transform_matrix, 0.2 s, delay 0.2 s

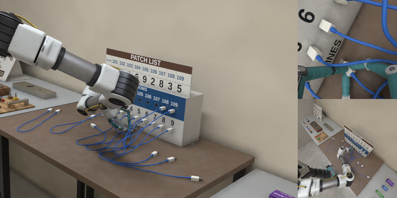R 680 -85 15, 70 -4 -71, -71 4 -70, 6, tips 0 -5 196, 11 3 198, -12 4 198. Base. Camera -512 -1253 646, 72 64 -28, 68 -73 7
matrix: -0.050 -0.708 0.704 0.680 -0.999 0.035 -0.036 -0.085 0.001 -0.705 -0.709 0.015; gripper: 0.006; thumb: 0.000 -0.005 0.196; index: 0.011 0.003 0.198; middle: -0.012 0.004 0.198
base: 0.000 0.000 0.000

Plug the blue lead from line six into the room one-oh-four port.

matrix: -0.051 -0.703 0.710 0.678 -0.999 0.035 -0.037 -0.082 0.001 -0.711 -0.704 0.019; gripper: 0.015; thumb: 0.000 0.008 0.191; index: -0.015 -0.009 0.186; middle: 0.014 -0.008 0.187
